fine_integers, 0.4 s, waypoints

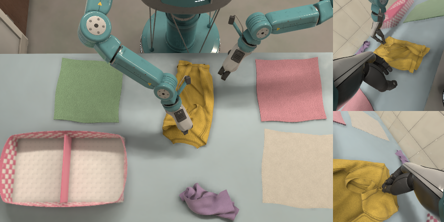R 611 -12 813, 0 0 -100, 88 48 0, 0, tips 14 40 125, 21 47 124, 5 50 126. L 400 144 855, -11 -8 -99, -89 46 6, 29, tips 15 -24 124, 21 -69 125, 4 -69 125. Base. Camera 856 -67 2042, -23 -1 -97, -1 100 0
61139,-1157,81336,-16027,-27017,-21,0,1449,4041,12515,2141,4670,12447,532,5039,12575,39959,14385,85475,15684,-25668,140,2932,1518,-2446,12383,2110,-6871,12517,440,-6887,12494,0,0,0

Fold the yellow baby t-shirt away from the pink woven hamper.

61137,-956,82236,-16028,-27014,-22,0,1872,7435,10863,1812,2699,11390,505,3885,11973,39981,14413,85486,15685,-25669,139,2981,1530,-2411,12390,2107,-6892,12521,440,-6908,12502,-1,2,0
